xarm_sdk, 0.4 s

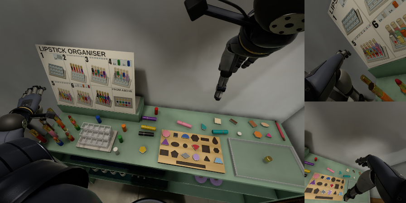R 441 -11 415, 0 0 -100, 100 0 0, 96, tips 15 -12 123, 21 106 124, 4 106 125, -13 107 122, -28 104 102. L 294 673 127, 30 38 -87, -69 -54 -47, 96, tips 15 36 107, 21 -130 107, 4 -130 108, -13 -130 104, -30 -124 85. Base. Camera 122 36 642, 60 27 -75, 41 -91 0
right.set_servo_cartesian([441.4, -11.0, 414.6, -180.0, 0.1, 90.0])
right.set_gripper_position(850)
right.move_thumb(14.9, -12.0, 123.1)
right.move_index(21.1, 105.6, 124.2)
right.move_middle(3.9, 106.3, 125.3)
right.move_ring(-12.5, 106.7, 121.6)
right.move_little(-28.2, 104.4, 102.2)
left.set_servo_cartesian([293.7, 673.2, 126.8, -151.6, 6.1, -48.6])
left.set_gripper_position(850)
left.move_thumb(15.5, 36.5, 106.7)
left.move_index(21.1, -129.8, 107.0)
left.move_middle(3.9, -130.1, 108.2)
left.move_ring(-12.8, -130.4, 104.4)
left.move_little(-30.4, -123.9, 84.9)
base.move(0.0, 0.0, 0.0)

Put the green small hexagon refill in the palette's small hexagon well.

right.set_servo_cartesian([440.6, -13.4, 414.4, -180.0, 0.0, 90.0])
left.set_servo_cartesian([293.4, 669.7, 124.0, -150.9, 6.0, -48.3])
left.move_thumb(16.2, 36.4, 106.6)
left.move_index(21.0, -130.0, 106.7)
left.move_middle(3.9, -130.2, 108.2)
left.move_ring(-12.8, -130.5, 104.3)
left.move_little(-30.6, -125.1, 84.0)
base.move(-0.1, 0.0, 0.0)
